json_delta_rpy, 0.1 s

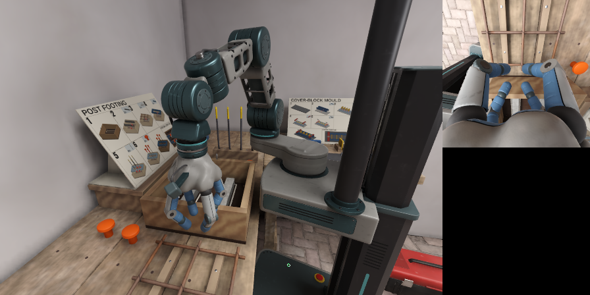R 230 386 156, -1 0 -100, 87 -49 -1, 38, tips 0 -29 157, 29 0 158, 0 29 157, -29 0 157. Base. Camera 3 673 470, 46 -81 -37, -87 -48 -3

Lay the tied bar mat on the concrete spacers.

{"arm": {"position": {"x": -1.1, "y": 18.6, "z": -12.0}}}
